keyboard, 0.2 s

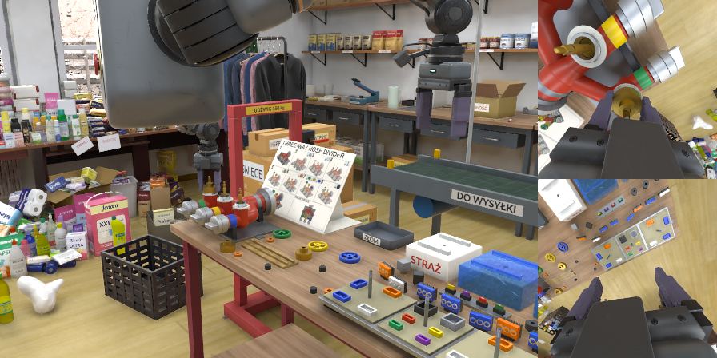R 333 154 967, 0 100 0, 34 0 -94, 94. L -219 477 1711, 0 100 0, -99 0 14, 49. Base. Camera 606, 0 25 97, 100 2 0

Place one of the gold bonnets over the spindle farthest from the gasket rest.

L> e8 z11
